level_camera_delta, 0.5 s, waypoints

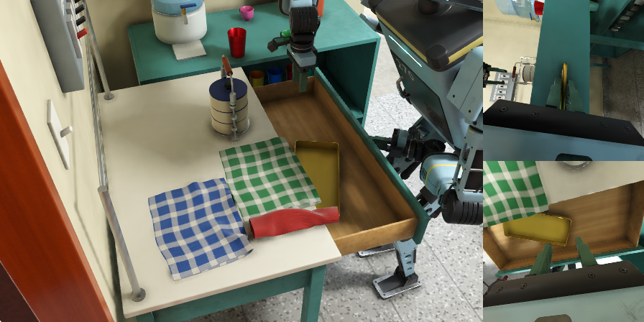R 150 845 1224, 0 100 0, -28 0 96, 46. L 404 1105 1242, -93 5 37, 0 99 -12, 11. Base. Camera 1145, -2 69 72, 100 3 0

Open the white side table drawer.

R502499501500500500500 L501500501500500500489 B499500500
